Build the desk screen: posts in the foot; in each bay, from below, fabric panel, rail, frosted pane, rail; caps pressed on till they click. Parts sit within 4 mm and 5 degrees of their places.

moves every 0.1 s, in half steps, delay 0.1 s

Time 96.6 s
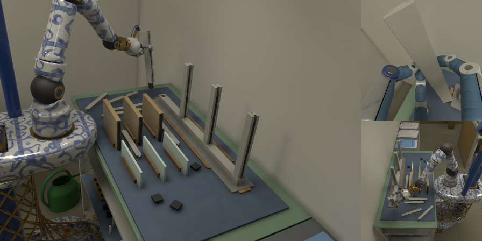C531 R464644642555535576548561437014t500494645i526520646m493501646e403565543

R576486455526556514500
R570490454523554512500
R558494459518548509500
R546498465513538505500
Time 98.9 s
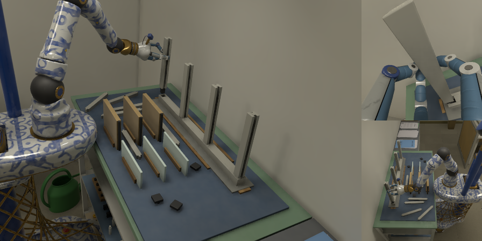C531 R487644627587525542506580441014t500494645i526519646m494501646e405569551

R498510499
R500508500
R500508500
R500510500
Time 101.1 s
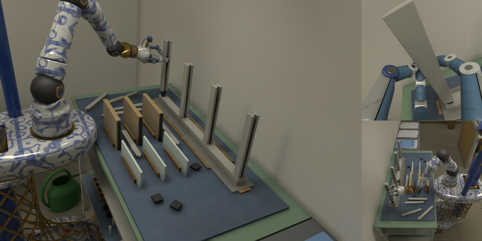C531 R487647627588524541507579439014t500494645i526519646m494501645e404571554

R500498500501506498500
R500500500501508498500
R500500500501508498500
R500500500501506498500
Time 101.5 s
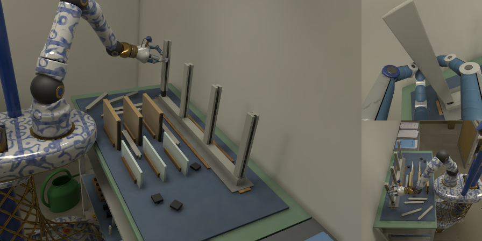C531 R487647627590523538505579439014t500494645i526519646m494501645e404572556

R500504500
R500508500
R501508498
R500508500
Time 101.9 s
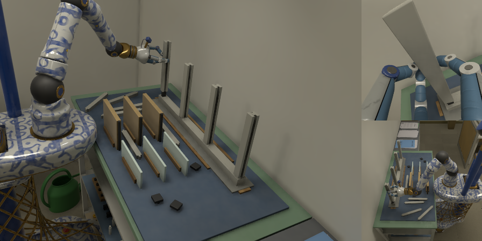C531 R487648627591523535504579439014t500494645i526519646m494501645e404573557

R500512500m534483466
R500498500
Ri462475474
hold
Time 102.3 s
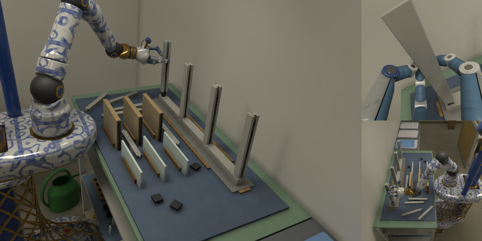C531 R487648627591522535505579439014t500494645i527519646m494501645e404573558

hold
hold
hold
R499498497500498500500
R499494497500494500500
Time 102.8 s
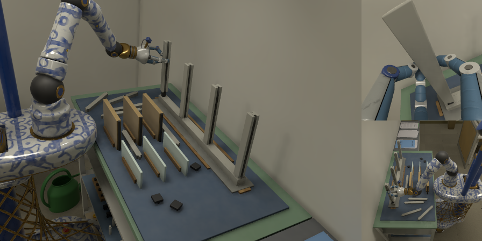C531 R487648627591523536504579439014t500494645i527519646m494501645e404573557

R501492498500494500500
R501494498500494500500
R498496499i463473474
hold
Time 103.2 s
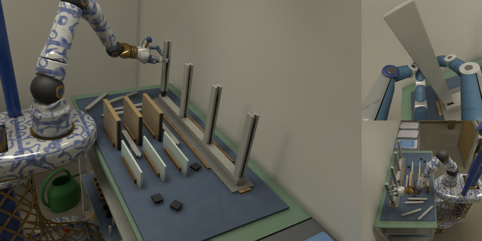C531 R487647627589523540507579439014t500494645i526519646m493501645e404572556

hold
hold
R500498500500498500500
R501498498501496498500
R499498497499496497500
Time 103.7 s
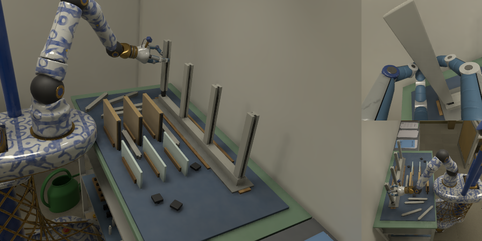C531 R487647627589522541508579439014t500494645i526519646m493501645e404571555

R499498497498494499500
R499500497
R501506498
R500508500
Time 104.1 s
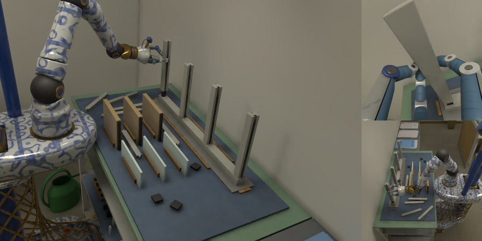C531 R487647627587522543510579439014t500494645i526519646m493501645e405571554

R500508500
R501508498
R500508500
R498508499
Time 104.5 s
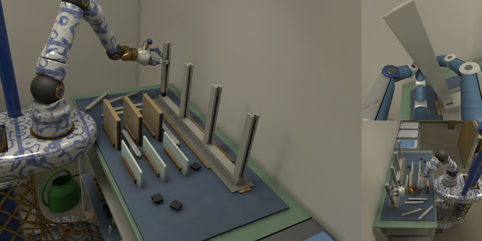C531 R487649627587522543510579439014t500494645i526519646m493501645e406572555

R498508499
R500510500
R500510500
R500508500
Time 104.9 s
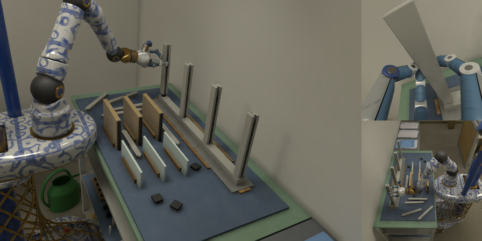C531 R487652627587522543510579439014t500494645i526519646m494501645e406573557

R500506500
R500508500
R498510499
R499510497
